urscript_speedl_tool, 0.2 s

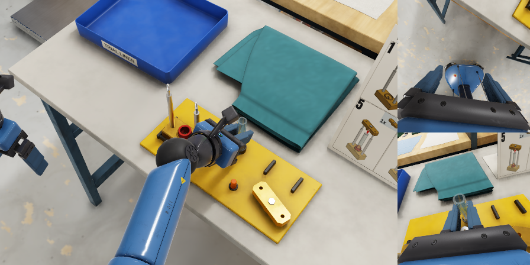R 74 841 563, 57 55 61, 73 0 -69, 19. L -366 780 471, 11 99 4, 91 -9 -41, 94. Base. Camera 912, -2 83 56, 100 2 0

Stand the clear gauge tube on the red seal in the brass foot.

speedl(in_tool([0.000, 0.000, 0.000, 0.00, 0.00, 0.00]), a=5) # right
rq_move(232) # right
speedl(in_tool([0.000, 0.000, 0.000, 0.00, 0.00, 0.00]), a=5) # left
rq_move(0) # left
set_base([0.000, 0.000, 0.00])
